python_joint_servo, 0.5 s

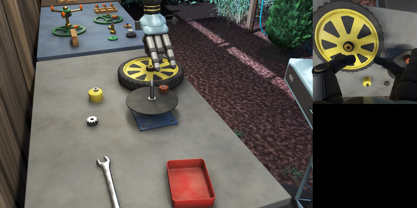R joints 44 34 27 107 -17 46 -126, 633 -240 115, -3 5 -100, -46 89 6, 48, tips 0 -37 158, 30 124 157, 0 34 161, -30 125 157. Torso joints 500. Camera 497 767 563, 10 -83 -54, -99 -12 0
arm.servo_j([0.772, 0.586, 0.464, 1.870, -0.295, 0.804, -2.206])
arm.gripper.move(0.048)
arm.move_thumb(0.000, -0.037, 0.158)
arm.move_index(0.030, 0.124, 0.157)
arm.move_middle(0.000, 0.034, 0.161)
arm.move_ring(-0.030, 0.125, 0.157)
torso.move(0.500)

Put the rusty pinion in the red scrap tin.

arm.servo_j([0.752, 0.440, 0.620, 2.074, -0.356, 0.752, -2.431])
arm.move_thumb(0.000, -0.036, 0.158)
arm.move_index(0.030, 0.124, 0.158)
arm.move_middle(0.000, 0.035, 0.161)
arm.move_ring(-0.030, 0.126, 0.156)
